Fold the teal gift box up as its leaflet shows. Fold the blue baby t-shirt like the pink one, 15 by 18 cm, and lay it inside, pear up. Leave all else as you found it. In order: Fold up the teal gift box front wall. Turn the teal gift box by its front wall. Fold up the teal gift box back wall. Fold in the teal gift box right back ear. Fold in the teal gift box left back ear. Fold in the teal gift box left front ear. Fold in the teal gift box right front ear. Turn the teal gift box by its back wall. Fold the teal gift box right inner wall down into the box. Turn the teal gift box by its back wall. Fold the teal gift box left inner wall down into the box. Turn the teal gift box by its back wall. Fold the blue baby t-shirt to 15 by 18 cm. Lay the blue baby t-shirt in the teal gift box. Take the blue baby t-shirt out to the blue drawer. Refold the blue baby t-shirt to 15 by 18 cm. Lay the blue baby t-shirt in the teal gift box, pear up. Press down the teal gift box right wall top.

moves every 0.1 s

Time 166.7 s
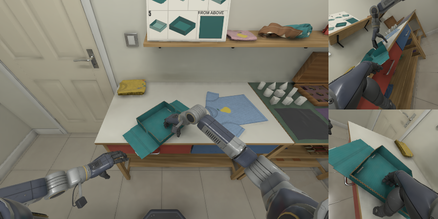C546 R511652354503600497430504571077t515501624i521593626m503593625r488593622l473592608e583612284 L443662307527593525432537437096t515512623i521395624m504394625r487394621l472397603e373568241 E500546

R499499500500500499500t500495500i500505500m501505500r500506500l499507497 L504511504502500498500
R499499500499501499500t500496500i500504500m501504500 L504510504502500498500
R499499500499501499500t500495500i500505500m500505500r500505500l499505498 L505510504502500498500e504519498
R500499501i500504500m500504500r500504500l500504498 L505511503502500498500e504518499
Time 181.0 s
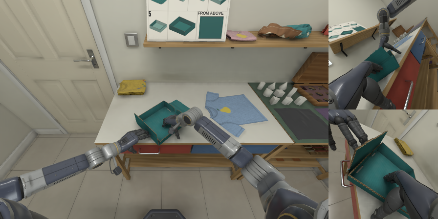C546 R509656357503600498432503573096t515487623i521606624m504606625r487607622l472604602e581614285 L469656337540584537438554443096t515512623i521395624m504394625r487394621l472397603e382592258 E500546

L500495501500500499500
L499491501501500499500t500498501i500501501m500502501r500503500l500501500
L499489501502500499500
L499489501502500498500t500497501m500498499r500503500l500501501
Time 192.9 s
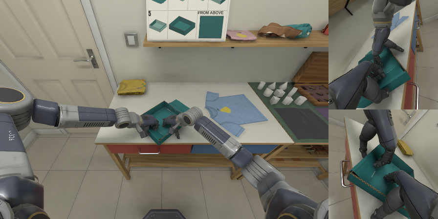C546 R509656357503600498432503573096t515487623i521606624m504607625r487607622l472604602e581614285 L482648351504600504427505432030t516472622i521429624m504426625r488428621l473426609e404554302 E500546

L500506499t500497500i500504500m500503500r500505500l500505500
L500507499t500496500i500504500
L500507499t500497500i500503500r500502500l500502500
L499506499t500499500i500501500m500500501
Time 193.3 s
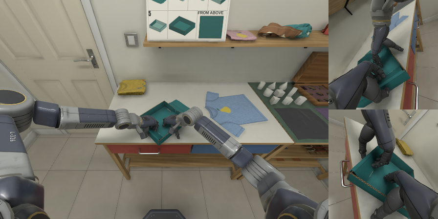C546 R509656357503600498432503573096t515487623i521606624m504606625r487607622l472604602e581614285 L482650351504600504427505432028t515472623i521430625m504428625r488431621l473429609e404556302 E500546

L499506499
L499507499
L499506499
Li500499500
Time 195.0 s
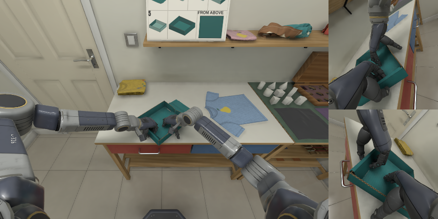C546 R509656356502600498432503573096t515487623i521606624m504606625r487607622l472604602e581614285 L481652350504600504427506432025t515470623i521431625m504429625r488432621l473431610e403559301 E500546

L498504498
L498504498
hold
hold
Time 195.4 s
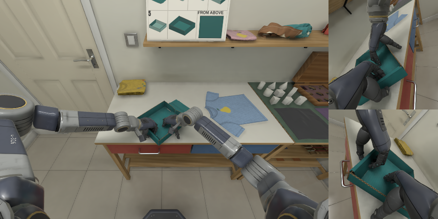C546 R509656356502600498432503573096t515487623i521606624m504606625r487607622l472604602e581614285 L481653350504600504427506432025t515470623i521431625m504429625r488432621l473431610e402559301 E500546

Rm500495501
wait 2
Lt500497499i500505499m500503499l500503500
Rm501494503 Lt500496499
Lt500495499i500506499m500503499r500501500
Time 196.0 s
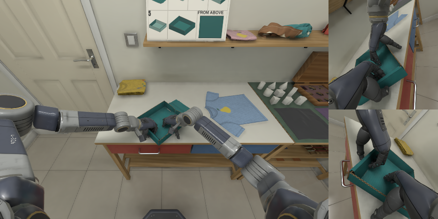C546 R509656356503600498432503573096t515487623i521606624m504607624r487607622l472604602e580614284 L481653350504600504427505432022t516468623i521432625m504431625r488432621l473434610e402559301 E500546

Lt500495499m500503499
Rm500494503 Lt500495499i500506499
Lt501494499i500507499m500504500r500501500
L499501499t501493498i500508498l500501500
Lt501492497i500509498m500505499r500502500
L499501498t501490497i500510498m500505498l500502500
Lt501489497i499511498m500506498
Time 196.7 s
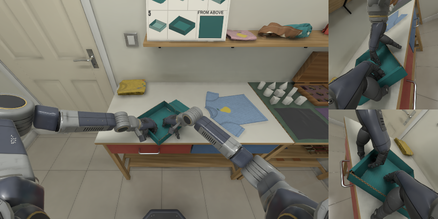C546 R509656356502600498432503573096t515487623i521606624m504606625r487607622l472604602e581614284 L481653350504600504427505432018t516466622i521433625m504432625r488433622l473435610e402559300 E500546

L498500498t501488496r500502499
Lt501487495i499512497r500503499
Lt501485495i500513496m501507498l500501500
L498500498t502484494i500514496m501508498r500502500
L498499498t502483494
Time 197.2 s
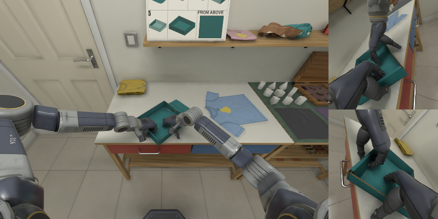C546 R509656356502600498432503573096t515487623i521606624m504606625r487607622l472604602e580614284 L480653349504600504426505432016t516465623i521434625m504433625r487434622l473437610e402559300 E500546

Lt502483493i500515495
R501511496495500496500m499495503 Lt502482493i499516495m500509497r500503499
Lt502481492r500504499
hold
R502512496 Lt502479491i500517495
Rm499495502 Lt503478490i500518494m500510496
hold
Lt503476490i499519494r501504499
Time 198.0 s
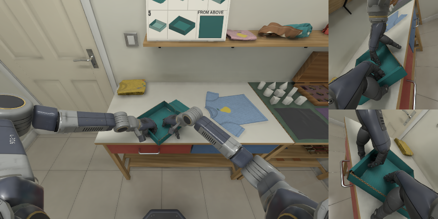C546 R509655356503600498432503573096t515487623i521606624m504606626r487607622l472604602e581614284 L480653349504600504426505433016t515464623i520434625m504433625r488434622l473437610e402559300 E500546

Rm499496501 Lt503475489i499520493m501511496
hold
Lt503474488i500521493
Lt503473487r500505499
Rm500496502 Lt503472486i499522492m500512495
Lt504471485
hold
Lt504469484i500524491m501513495r501506498
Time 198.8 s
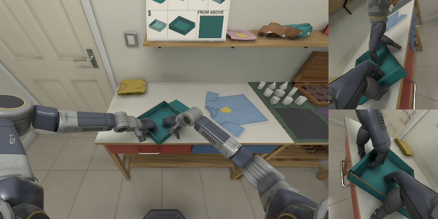C546 R509656356503600498432503573096t515487623i521606624m504607625r487607622l472604602e580614284 L480653349504600504426505433015t515464622i520434625m503433625r487434622l473437610e402559300 E500546

hold
Lt505467482i500526490m501515494l500502500
Rm499495503
hold
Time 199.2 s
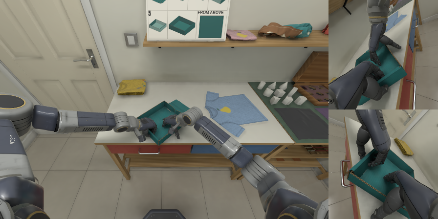C546 R509656356503600498432503573096t515487623i521606624m504607625r487607622l472604602e580614284 L481653349504600504426505433015t515464623i518435625m503434625r488435621l472438610e402559300 E500546

L498500499t505466482l500503499
hold
hold
hold
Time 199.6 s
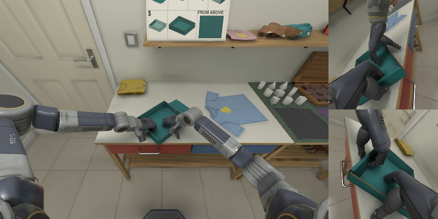C546 R509655356503600498432503573096t515487623i521606624m504606625r487607622l472604602e580614284 L481653349504600504426505433014t515464623i518435625m503434625r488435621l472439609e402559300 E500546

hold
hold
hold
hold
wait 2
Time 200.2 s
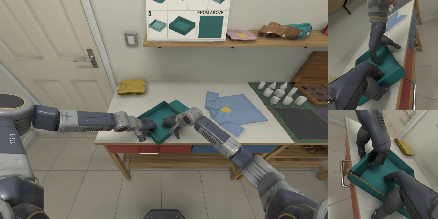C546 R509655356503600498432503573096t515487623i521606624m504606625r487607622l472604602e580614284 L481653349504600504426505433014t515464623i518435625m503435625r488436621l472439609e402558300 E500546

hold
hold
hold
Rm500496502
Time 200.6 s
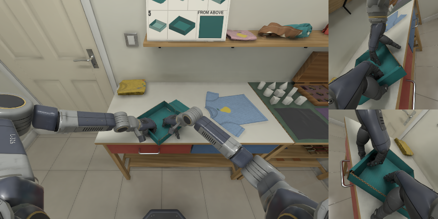C546 R509655356503600498432503573096t515487623i521606624m504606625r487607622l472604602e581614284 L480653349504600504426505433010t515463622i518437625m503437625r488437621l472440609e402558300 E500546

Lm501511496r499502500l500501500
hold
hold
Lt506467482i502523491m501512496r500503499l500502500
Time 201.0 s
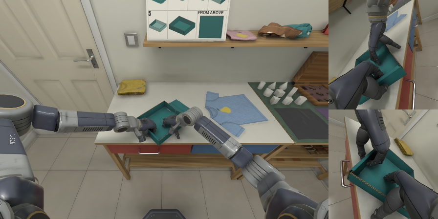C546 R509656356503600498432503573096t515487623i521606624m504606625r487607622l472604602e581614285 L480653349503600504426505433008t515462622i518439624m504438625r487438621l472440609e402559300 E500546

hold
hold
hold
Lt504468483i500520492m500509496r501503500l500503499
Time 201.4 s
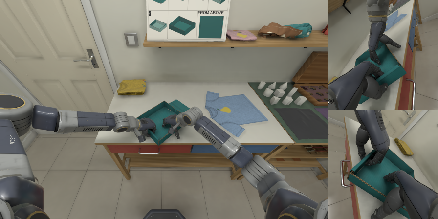C546 R509655356503600498432503573096t515487623i521606624m504606625r487607622l472604602e581614285 L480653349503600503426505432003t516460622i520442624m504441624r487440620l472440609e402559300 E500546

Lt504470484i500519492r501502500
Lt503471485i498517493m500508496
Lt502474487i496514494m500507497r500502500l499502500
Lt502476489i497513495m500506497
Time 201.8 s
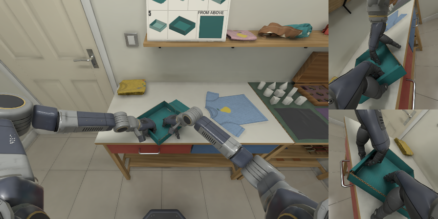C546 R509656356503600498432503573096t515487623i521606624m504606625r487607622l472604602e581614285 L480653349503600503426505433004t515460622i521442625m503441624r488441621l472441609e402558300 E500546

Lt502478490l500502500
Lt502479490i499513495m501505497l501503500
Lt502480491i500512495m501505498
hold
hold
Li499511496
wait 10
Rm501496501 Lt502481492m500504498r500502499l501503499
hold
hold
Rm500496502
Rm500496503
Lt503479491
hold
hold
hold
hold
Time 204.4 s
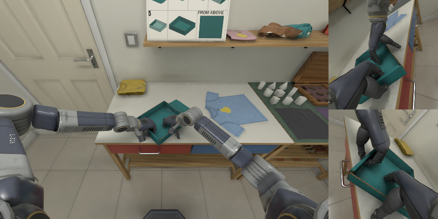C546 R509656356503600498432503573096t515487623i521606624m504607625r487607622l472604602e581614285 L480653349503600503426505433004t516461623i521442625m504441625r487441621l473442610e402558300 E500546

L501501500499500501500
L501502500499499502500
L501503501498499502500
Rm500496503 L501504501498500502500e504500503
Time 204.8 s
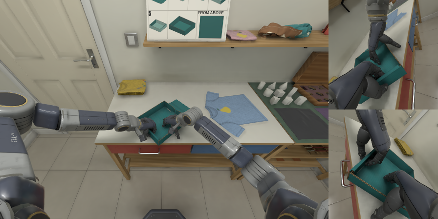C546 R509656357503600498432503573096t515487623i521606624m504607625r487607622l472604602e581614285 L480653349501600502426502432004t516461623i521442625m504441624r487441621l473442610e404557302 E500546

L501505500498500502500e501506501
L500507500497499502500e501509501
L500508500497499502500e505505503
L501509500498500502500e506504504
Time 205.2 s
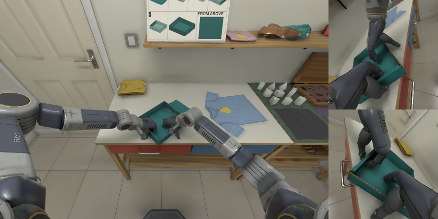C546 R509656357503600498432503573096t515487623i521606624m504607626r487607622l472604602e581614285 L480654350499600499426498432004t516461623i521442625m504442624r487441621l473443609e405558303 E500546

Rm500495502 L500509500498500502500t503478490i499512495
L500508500i499513495m500506498
Rm500495501 Lt503477490
Lt503476489i499514495
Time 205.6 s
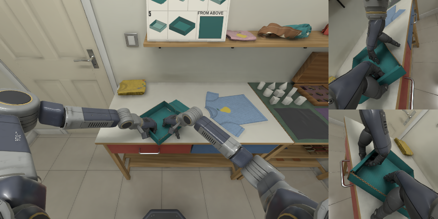C546 R509656357503600498432503573096t515487623i521606624m504607626r487607622l472604602e581614285 L480653350497600498426497433004t516461623i521443624m504442624r487442621l473443609e406557304 E500546

hold
Rm501495502 Li499513495
Lt502482493i499510496m501504498l500501500
Lt501494498i500503499m500501500r500501500
Rm501494502 Lt500501500i500499500m500499500r500499500l500499500
L499506499t500502500i500498500m500498500r500497500l500498500
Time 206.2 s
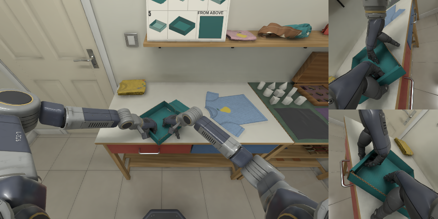C546 R509656357503600498432503573096t515487623i521606624m504607625r487607622l472604602e581613285 L480654349497600498426496433007t515463623i522442625m504441624r487441621l473443609e406558303 E500546

Rm500494503 L499503500t500499500i500499500m500499500r500499500l500499500
L499498500t500501500i500499500m500498500r500498500l500498500
L500495499t500504500i500496500m500495500r500495500l500494500
L500492500t500510500i500491500m500490500r500492501l499488500
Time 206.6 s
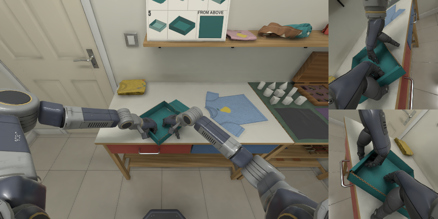C546 R509655356503600498432503573096t515487623i521606624m504606625r487607622l472604602e581613285 L480653349497600497426496432014t515466623i522438625m504437624r487437621l472438609e406557303 E500546

L500491500t500506501i500494500m500495501r500496501l500492500
L500490500t500509501i500492500m500494501r500493501l500491500
L500490500
L500494500m500497500
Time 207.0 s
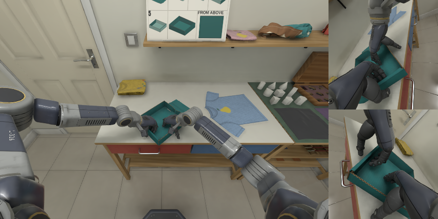C546 R509656356503600498432503573096t515487623i521606624m504606625r487607622l472604602e581613285 L480649349497600497426496432032t515476624i522429625m504430625r487429622l472427610e405555302 E500546

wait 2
Lt500501500
L500500500
L499495501
L498490502501500499500
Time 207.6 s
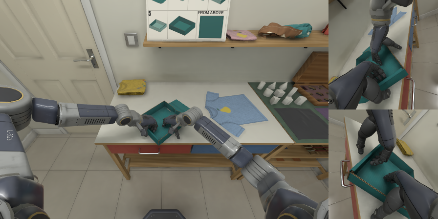C546 R509656356503600498432503573096t515487623i521606624m504606625r487607622l472604602e581614285 L480647349497600498426496432034t515477624i522428625m504429625r487428622l472427609e404554302 E500546

L497488502e497492497
L496488502501500499500
L496488501501500499500
L495489500501500499500
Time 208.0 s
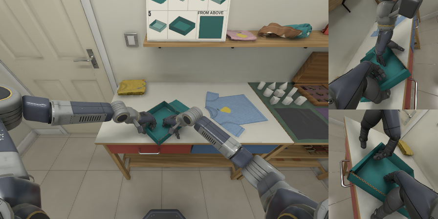C546 R509656356503600498432503573096t515487623i521606624m504606625r487607622l472604602e581614285 L478642350499600499426499432034t515477624i522428625m504429625r487428622l472427609e402551300 E500546

L492491500
L491494499
L490498498
L491502497
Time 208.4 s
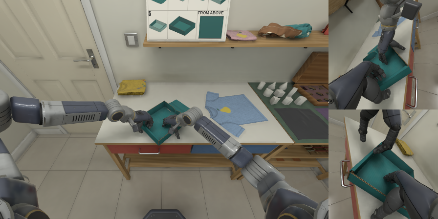C546 R509656356503600498432503573096t515487623i521606624m504606625r487607622l472604602e581614285 L474640350499600500426499432034t515477624i522428625m504429625r487428622l472427609e398550297 E500546

L493506497e496501497
Rm499495502 L496508498
L498507499
L499506499
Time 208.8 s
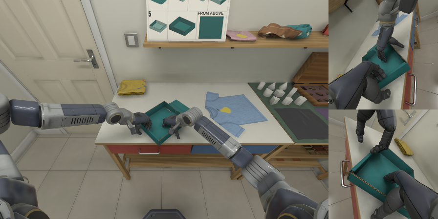C546 R509656356503600498432503573096t515487623i521606624m504606625r487607622l472604602e581614285 L472643349499600500426500432033t515477624i522429625m504429625r487428622l472427609e397551296 E500546

L498506499500500500500i499500501
Rm500495502 L498508498
L498510498
L497513498
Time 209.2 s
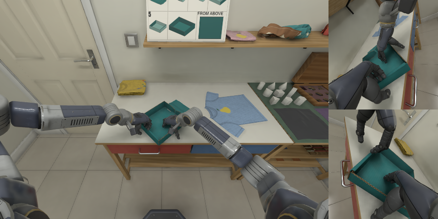C546 R509656357503600498432503573096t515487623i521606624m504607625r487607622l472604602e580614285 L473643350501600501426502432033t515477624i521430625m504430625r487428622l472427609e396552296 E500546

L496515498
Rm500494502 L495516497i500498501
L495516497i500497502m500498501
Rm501493502
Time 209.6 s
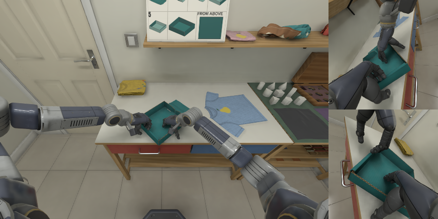C546 R509656357503600498432503573096t515487623i521606624m504608625r487607622l472604602e580614286 L473643350503600502426504432032t515478624i521431625m504430625r487428622l472427609e396553296 E500546

Li500496502m501498501
Rm501492502
hold
Lm500498501
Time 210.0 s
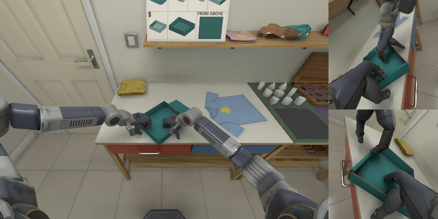C546 R509656357503600498432503573096t515487623i521606624m504608625r487607622l472604602e580614286 L473643350503600502426504432033t515478624i521430625m504429625r487428622l472427609e396553296 E500546

R501510497t500503501i500497501r500497500l500499501 Lt500501500i501494502m500496501r500499500l500498500
R502504497497500499500t501505502m500496502 L494507498
R503497498500500502500t500511503i500495502m500495502r500495500l500497502 L491498498t500504500i501491501m500493501r500496500l500496500e499491498
R503494497t500518504i500491503m500489501 L488492499498499503500t500503500i500492500e498488496
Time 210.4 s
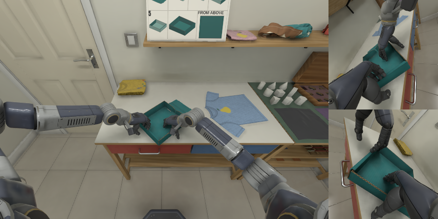C546 R510655355501600499432501574092t515495625i521601626m504604626r488603622l472602604e581614282 L470642348501600500426501432041t515480624i522423626m504424626r487426622l472423610e395552293 E500546

R503493495500499500500t500517503i500491502r500495500l500496502 L486487500500497502500m500499500
R504494493t500513502i500493502 L482485499501497501500t500504500i499499499m500499499r500497500l500497500
R504495493t500489497i500504498m500500499r500499500 L479488499500497500500t500505500m500498499r500496500l500496500
R504496494t500488497i500503498m500497499r500496500l499499501 L477490500500497500500t500505500i500499499m500497499r500495500l500495500
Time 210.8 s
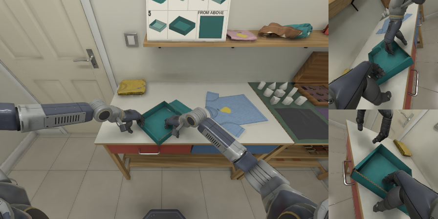C546 R512653353501600499432501573079t515503627i521596627m504598625r488599622l473596606e583615281 L462637349500600501430500429048t515484624i521421625m504422625r487422622l472419610e391548288 E500546

R503497496m500496500l499497501 L476491501500497500500m500497500
R503498496t500499498i500498499m500495500r500496500 L476491502500497499500t500505500i500496500m500496500r500496500l500496500e488501484
R503498496t500503499i500496499m500495500r500496500 L475492503500496499500t500503500i500498500e489501484
Rt500504500i500495500m500495500r500496500l500498501 L473493504501496500500t500506500i500495500m500495500r500495500l500495500
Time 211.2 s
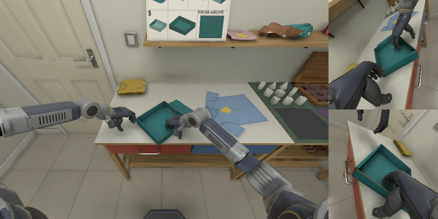C546 R513652352501600499432502573078t515500624i521593625m504592625r488593622l472593607e584615279 L451632350501600501434501425056t515489624i521418625m504418625r487417622l472414610e385548280 E500546

Rt500506500i500494500m500495500r500496500l500495502 L472496504501497500500t500503500i500498500m500497500r500497500l500498500
Rt500506500i500494500m500495500r500496500 L472498505501497499500t500506500i500494500m500494500r500494500l501496499
Rt500505500i500494500m500495500r500496500l500494501 L472499506501496500500t500502500i500498500m500498500r500498500l500499500
Rt500505500i500495500m500496500r500496500 L472499506501497500500t500506500i500494500m500494500r500494500l500495498e493508488
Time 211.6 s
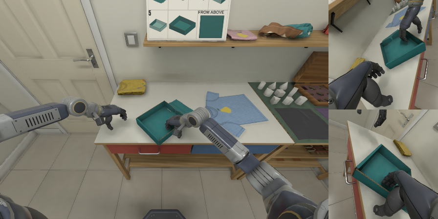C546 R513652352501600499432502573065t515506624i521586625m504585625r488588622l472587609e584615279 L438632353501600502438503422066t515494624i521413625m504413625r487412622l472410609e380552272 E500546

Ri500498500m500499500r500492500l500495500 L473498506501497500500t500502500i500498500m500498500r500498500l500498499
Rt500510500i500495500m500498500 L475498505500497499500t500506500i500494500m500494500r500494500l500495498
Rt500505500i500495500m500495500l500495500 L476499505500497499500t500502500i500498500m500498500r500498500l499496499
Rt500504500i500495500r500496500l500497500 L476499505501497500500t500506500i500495500m500495500r500495500l499493497
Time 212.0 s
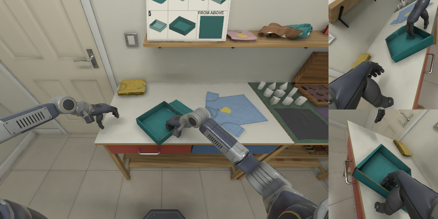C546 R513652352501600499432502573052t515514624i521580625m504581625r488581622l472581609e584615279 L426632356503600503441504419076t514499624i521408625m504408625r487407622l472407608e378557267 E500546

Rt500502500i500497500m500495500 L478498505501497500500
Rt500505500i500497500m500499500 L487499502e500502500
Rt500501500i500499500m500498500 Ll500499500e501497502
Rt500505500i500497500m500498500 Ll500501501
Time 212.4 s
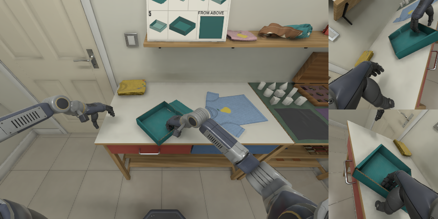C546 R513652352501600499432502573046t515516624i521578625m504578625r488579622l472580609e584615279 L421631357503600504443505418083t514503624i521405625m504405625r487404622l472403606e377558265 E500546

Rt500499500i501500500m500499500 Ll501500500
Ll501500500
Ri500501500 Ll500499500
L501499499
L501498499
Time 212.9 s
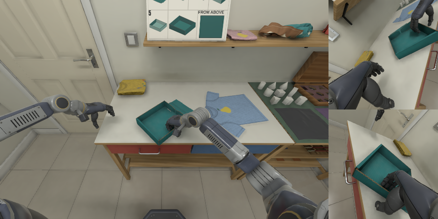C546 R513652352501600499432502573047t515516624i521577625m504578625r488579622l472580609e584615279 L422631357503600504443505418083t514503624i521405625m504404625r487404622l473404607e377557265 E500546

hold
hold
hold
R501499499501501501500t500505500i500496500m500495500r500495500l500496500
R500498499
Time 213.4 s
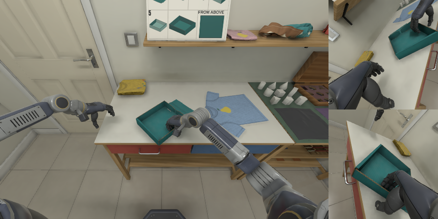C546 R513652352500600499432501574042t515518624i521575625m504575625r488576622l472578609e584615279 L422631357503600504443505418083t514503624i521405625m504404625r487404622l473404607e377557265 E500546

R500498499501500501500t500505500i500496500m500495500r500495500l500496500
Rt500504500i500496500m500495500r500494500l500495500
Rt500504500i500496500m500495500r500494500l500495500
Rt500504500i500496500m500495500r500494500l500495500
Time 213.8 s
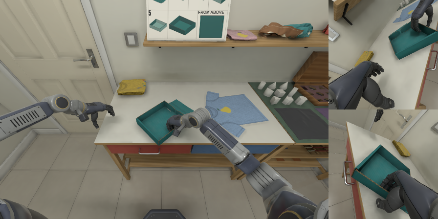C546 R513651352500600500432500573031t515523624i521570625m504569625r488569622l472572609e584616279 L422631357503600504443505418083t514503624i521405625m504404625r487404622l473404607e377557265 E500546

Rt500504500i500496500m500495500r500494500l500495500
Rt500504500i500496500m500495500r500494500l500495500
Rt500504500i500496500m500495500r500494500l500495500
Rt500504500i500496500m500495500r500494500l500495500
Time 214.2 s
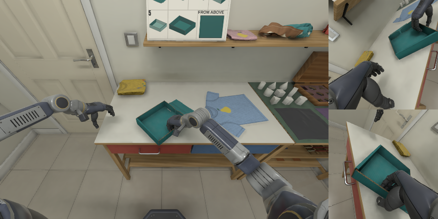C546 R513651352500600500432500573021t515528624i521565625m504563625r488561622l472566609e584616279 L422631357503600504443505418083t514503624i521405625m504404625r487404622l473404607e377557265 E500546

Rt500505500i500496500m500495500r500494500l500494500
Rt500505500i500496500m500495500r500494500l500494500
Rt500505500i500496500m500495500r500494499l500494500
Rt500505500i500496500m500495500r500494499l500494500
